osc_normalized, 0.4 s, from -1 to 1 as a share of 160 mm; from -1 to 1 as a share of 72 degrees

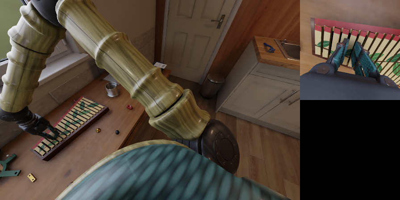R 687 156 798, 0 0 -100, 32 -95 0, 20. Base. Head -46 49. Camera 104 -56 1393, 46 -47 -76, -72 -70 0

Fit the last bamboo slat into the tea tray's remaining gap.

[0.000, 0.001, 0.094, 0.000, 0.000, 0.000, 0.45, 0.000, 0.000, 0.000, 0.000, 0.000]
